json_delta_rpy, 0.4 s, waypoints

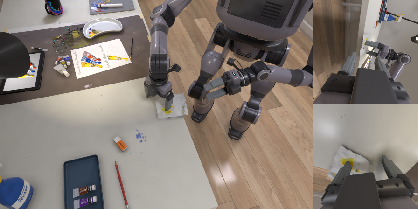R 573 -201 764, 0 -2 -100, -17 -98 2, 94. L 468 -33 809, 67 -67 -32, 22 -23 95, 58. Camera 1078 93 1522, -51 -31 -80, -51 86 -1

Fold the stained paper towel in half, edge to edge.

{"right": {"position": {"x": -3.4, "y": 30.0, "z": -1.0}, "rotation": {"roll": -0.1, "pitch": 0.4, "yaw": 5.4}}, "left": {"position": {"x": 16.2, "y": -17.0, "z": -56.0}, "rotation": {"roll": -8.6, "pitch": -8.1, "yaw": 0.5}}}
